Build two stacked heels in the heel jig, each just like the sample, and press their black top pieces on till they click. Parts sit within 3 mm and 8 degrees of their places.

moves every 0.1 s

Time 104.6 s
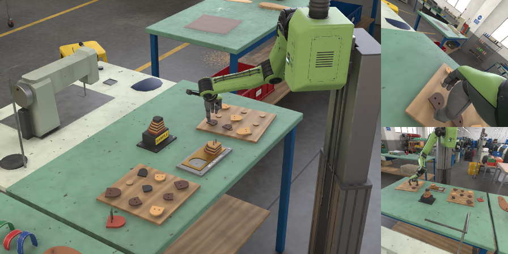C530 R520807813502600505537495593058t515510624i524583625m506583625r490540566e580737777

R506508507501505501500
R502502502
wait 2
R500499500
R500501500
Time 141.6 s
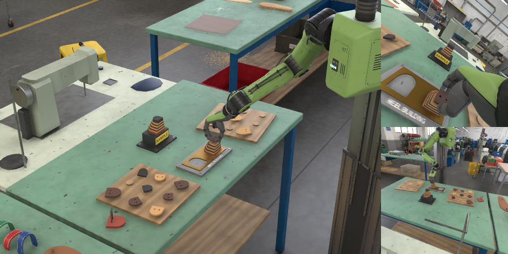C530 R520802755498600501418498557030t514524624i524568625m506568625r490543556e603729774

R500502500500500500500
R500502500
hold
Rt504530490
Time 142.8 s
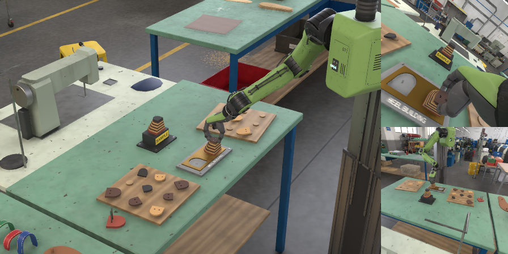C530 R520803755498600501418498557030t515523624i524568625m506568625r490543556e603729774

Rt500499500i500501500m500501500
R500499499t500498500i500502500m500502500
Rt500497500i500503500m500503500
R500499500t500497500i500504500m500504500
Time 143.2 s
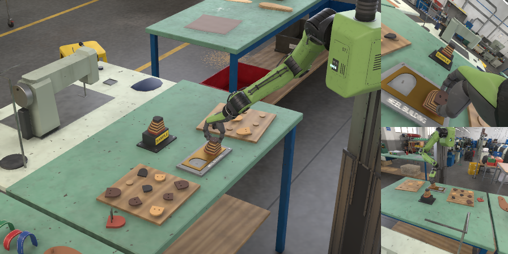C530 R520803755498600501418498557036t515520624i524571625m505571625r490543556e603729774

R500495500t500490500i500511500m500512500r500498504
R498489500501499502500t500483500i500518500m500519500r500497506
R490482502501491505500t500484500i500517500m501517500r500498508
R481478504501482508500
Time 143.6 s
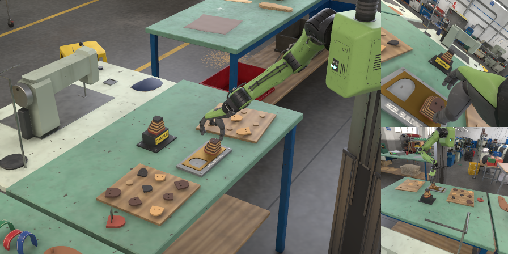C530 R517797755493600502413493549072t515503624i524590625m506590626r490540563e602726777

R477482505500475509500r500500504
R479490505499471508500
R484496507499470506500
R490499509499471505500
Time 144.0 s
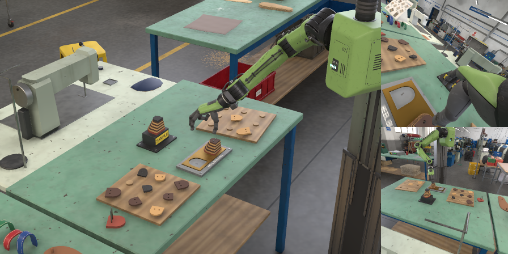C530 R509793758482598496402483509076t515501624i524592625m506592625r490540566e598712786

R498500512498472504500
R506500515498472503500
R515500519498472501500
R524500523498473499500
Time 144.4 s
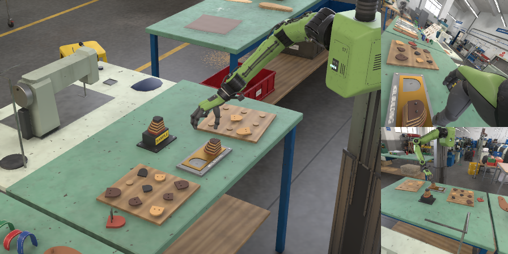C530 R513793765483598486407480469076t515501624i524592625m506592625r490540566e594703791

R533500528498475497500
R541500531498477496500
R547500533497481495500
R550499532497485493500
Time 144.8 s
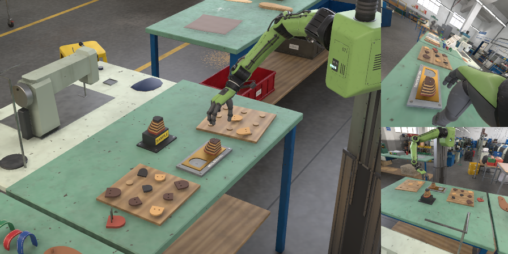C530 R531794779495598479420483442076t515501624i524592625m506592625r490540566e594695794

R552499530497489492500
R552500528497493492500
R554501526497496493500
R555501523496498493500
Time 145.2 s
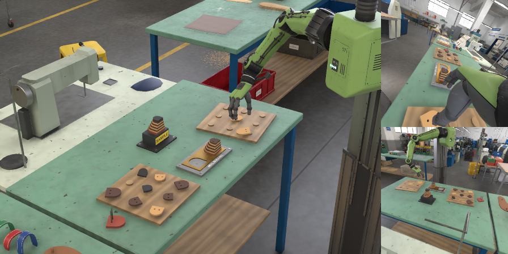C530 R554794791507597475425489435076t515501624i524592625m506592625r490540566e598693795

R556501520496500493500
R554500517496502494500
R543498512496501496500
R528497506497500498500
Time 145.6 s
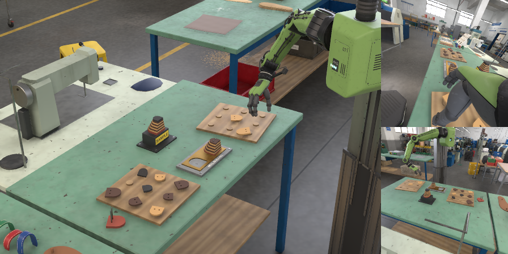C530 R575794797513594469423490436076t515501624i524592625m506592625r490540566e607693796

R514498502
hold
R500499500
hold
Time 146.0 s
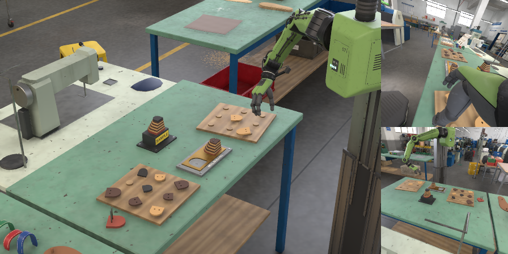C530 R577793797514594469424490436076t515501624i524592625m506592625r490540566e609693796

hold
B505500503
B513500507
B522500512
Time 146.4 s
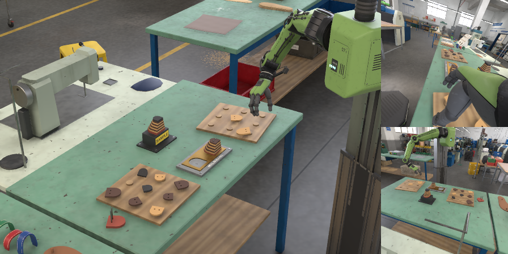C530 R573793795514594469424489435076t515501624i524592625m506592625r490540566e606693795

B531500517
B539501521
R497500498 B546501525
B553501528
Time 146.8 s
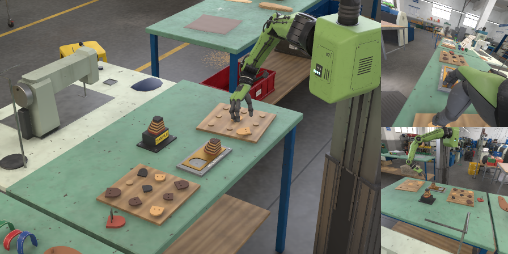C530 R549793782516594470429490431076t515501624i524592625m506592625r490540566e585693785

B559502530
B564502534
B567502534
B569502535
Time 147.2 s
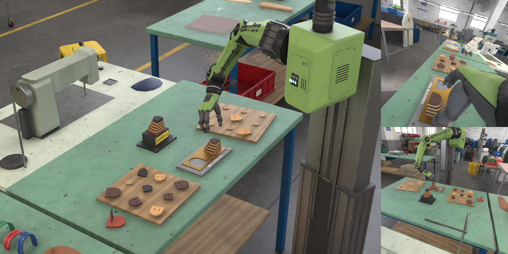C530 R515793758519594472436490424076t515501624i524592625m506592625r490540566e551693766

B570502537
R501499499 B570503537
B568503536
B565502532
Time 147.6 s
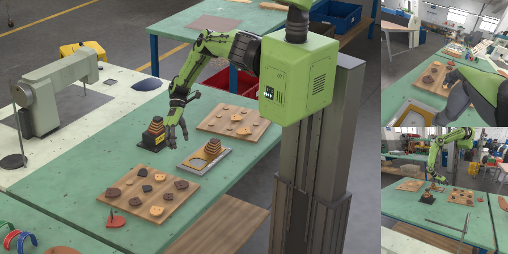C530 R481793729522594474445490417076t515501624i524592625m506592625r490540566e516693740

B561502529
B555502529
B550502526
B543501521
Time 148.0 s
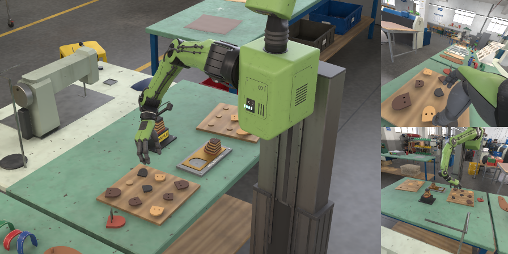C530 R458793703525594476452490413076t515501624i524592625m506592625r490540566e490693717

B534501516
R502500502 B525501513
B517500508
B508500503
